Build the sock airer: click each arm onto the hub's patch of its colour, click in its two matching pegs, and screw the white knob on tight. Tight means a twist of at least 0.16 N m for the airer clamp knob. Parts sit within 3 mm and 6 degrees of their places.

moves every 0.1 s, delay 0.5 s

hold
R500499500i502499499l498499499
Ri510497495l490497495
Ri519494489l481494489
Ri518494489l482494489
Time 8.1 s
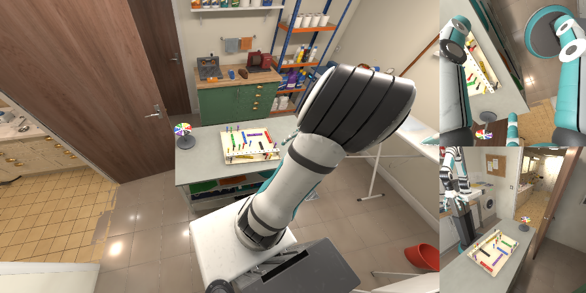C551 R602642363500600500408500461158t500410647i585472647m553573647r447573647l415472647e544534293

Ri516495489l484495489
Ri512496491l488496491
Ri507498494l493498494
Ri504499496l496499496
hold
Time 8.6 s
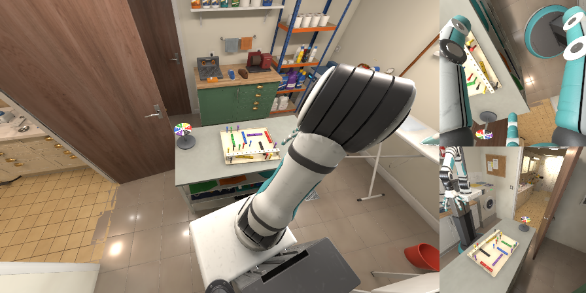C551 R602642363500600500408500461158t500410647i598468640m553573647r447573647l402468640e544534293

Rt500504500m498497500r502497500
R499498499t500507500m496494500r504494500
Rt500510500m494492500r506492500
Rt500510500m494492500r506492500
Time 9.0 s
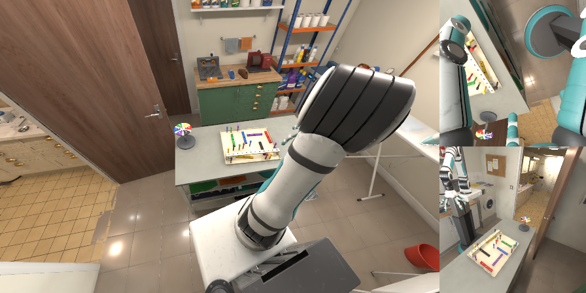C551 R602642363500600500408500461158t500410647i611464631m553573647r447573647l389464631e544534293

Rt500509500m494491500r506491500
Rt500507500m494491500r506491500
Rt500505500m494491500r506491500
Rt500505500m493491500r507491500 B501499499
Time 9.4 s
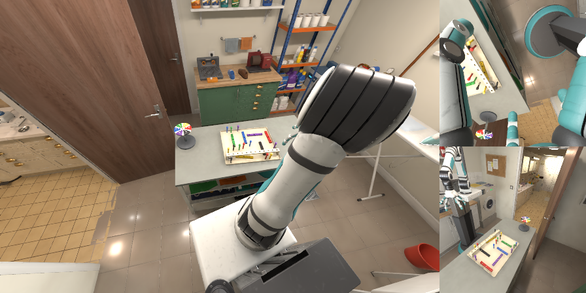C551 R602641363500600500408500461153t500415647i612464629m550568647r450568647l388464629e544534293

Rt500506500m493491500r507491500 B508497494
Rt500507500m493491500r507491500 B518493487
Rt500508500m493491500r507491500 B529488479
R500501505t500508500m493491500r507491500 B537483472
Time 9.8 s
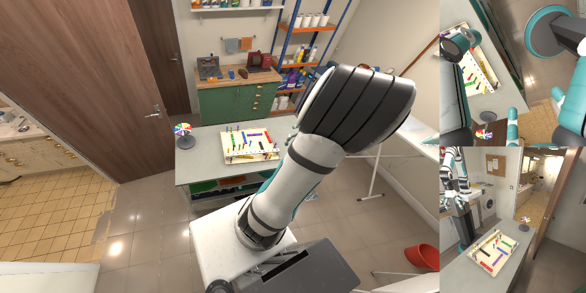C551 R602641363500600500408500461128t500427647i612464629m542558647r458558647l388464629e544534293

Rt500509500m493491500r507491500 B543480467
Rt500508500m493490500r507490500 B546479465
Rt500508500m493490500r507490500 B546480465
Rt500509500m493490500r507490500 B543481468
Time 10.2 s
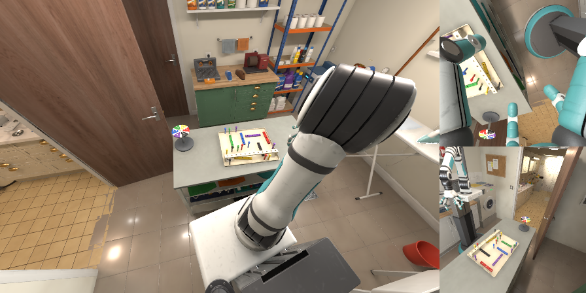C551 R602641364500600500408500461106t500434647i612464629m534547647r466547647l388464629e544534293

Rt500511500m493490500r507490500 B537484472
Rt500511500m493490500r507490500 B529487478
Rt500511499 B519492485
Rt500511499m496495499r504495499 B508497493
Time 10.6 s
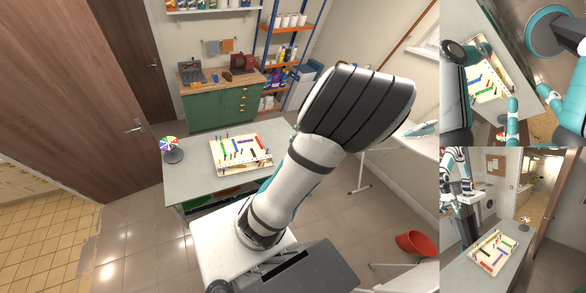C551 R602641363500600500408500461081t500444647i612464629m526537647r474537647l388464629e544534290

Rt500512499m497496499r503496499
Rt500512500
Rt500502500m498497499r502497499
Rt500511495i499500501m492489495r508489495l501500501
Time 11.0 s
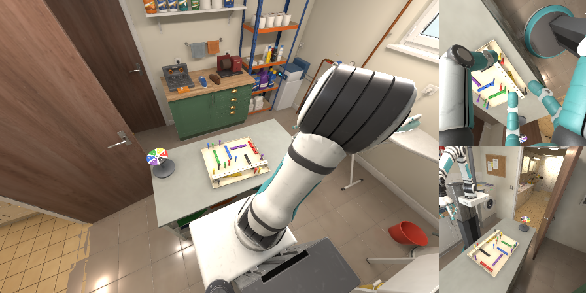C552 R602641363500600500408500461054t500457647i612464629m518525647r482525647l388464629e544534290

Rt500501500i501500500m500500501r500500501l499500500
Rt500502501r499502501
Rt500499503
Rt500505498i498500502m497496498r502496498l502500502
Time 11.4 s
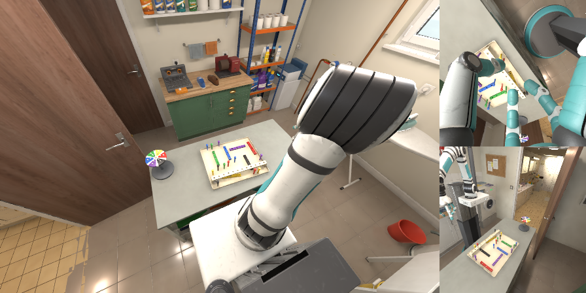C551 R602641363500600500408500461037t500471646i612464629m515521646r485521646l388464629e544534293

Rt500502500i499500501m501501500r499501500l501500501
hold
R500504500e500504500
R500511500t500499501e500512500
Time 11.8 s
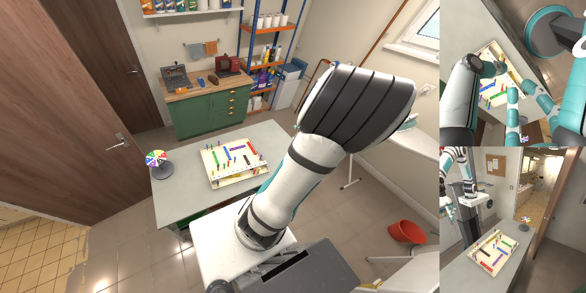C551 R602641363500600500408500461032t500473646i614463628m513519647r487519646l386463628e544534292

R499519499e500519500
R499524499e501521501
R500525500e501521502
R500522500e501521501
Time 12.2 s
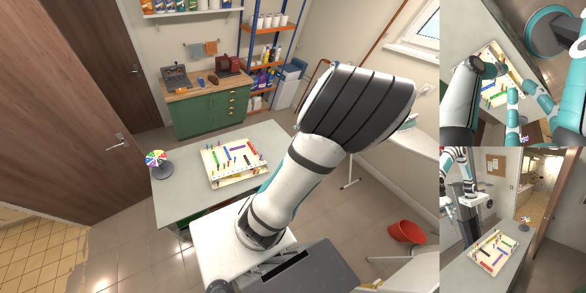C551 R602641363500600500408500461032t500476646i613463629m514519646r486519646l387463629e544534293

R500520499e500521500
R500518499e499520499
R500513499e498520498
Re498512498
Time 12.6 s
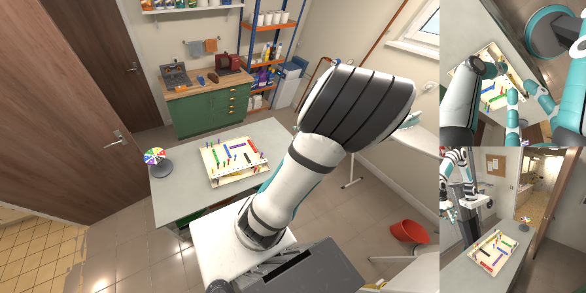C551 R602643363500600500408500461034t500475647i613463629m515520647r485520646l387463629e544533293

hold
hold
R499501499
hold
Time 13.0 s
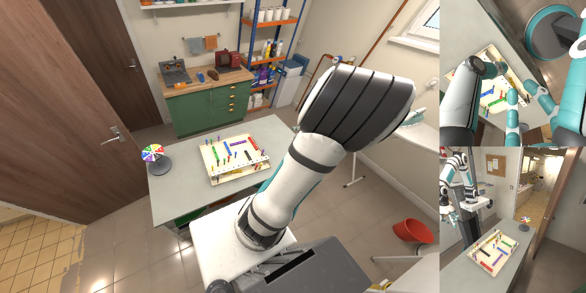C551 R602643363500600500408500461034t500475647i613463629m515520647r485520646l387463629e545533293

R499501501
R494506506500504500500
R487513513500508500500
R478522523500513500500
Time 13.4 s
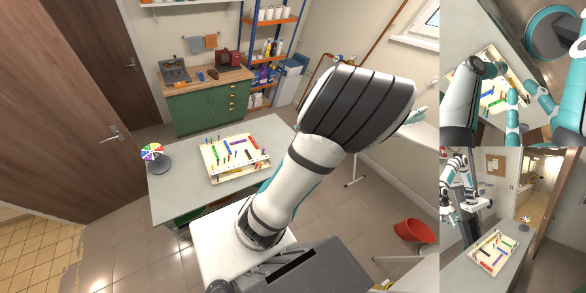C551 R602641363500600500408500461034t500475647i613463629m515520647r485520646l387463629e544534293

R471530531500518500500
R467535536500521500500
R465536538501522500500
R464537538501523500500
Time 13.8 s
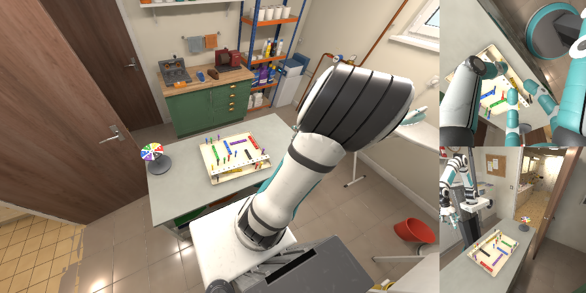C551 R600643365500600500406500465034t500475647i613463629m515520647r485520646l387463629e544534294

R463537538501523500500
R463537539501523500500
R464537539501523500500
R464538538501523500500
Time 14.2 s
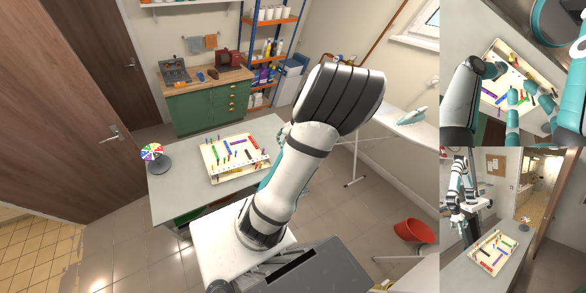C551 R588657379500600499400500492034t500475647i613463629m515520647r485520646l387463629e547537303

R464538538501523501500
R464537538501523501500
R464536538501523500500
R464536538501523500500
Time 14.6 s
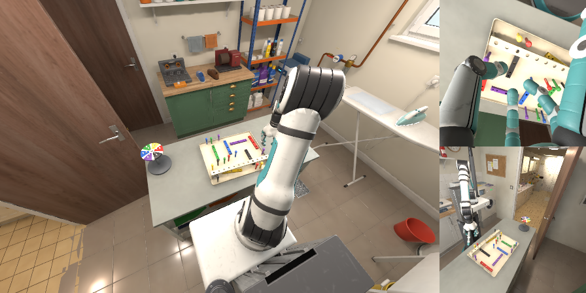C551 R572673396500600499404501527034t500475647i613463629m515520647r485520646l387463629e547544320

R464537538501523500500
R465537538501523500500
R465536538501522500500
R467534536501521501500
